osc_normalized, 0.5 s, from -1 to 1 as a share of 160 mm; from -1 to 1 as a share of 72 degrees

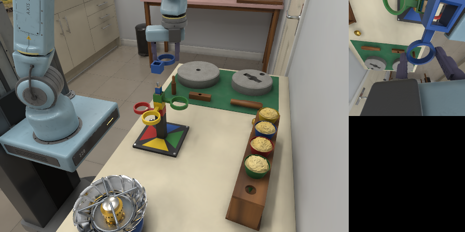R 461 143 269, -1 2 -100, -94 -34 0, 53. Base. Camera 687 -497 568, -27 75 -61, 95 32 -3

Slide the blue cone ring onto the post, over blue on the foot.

[-0.008, -0.010, -0.235, 0.000, 0.000, 0.000, -0.31, 0.000, 0.000, 0.000]
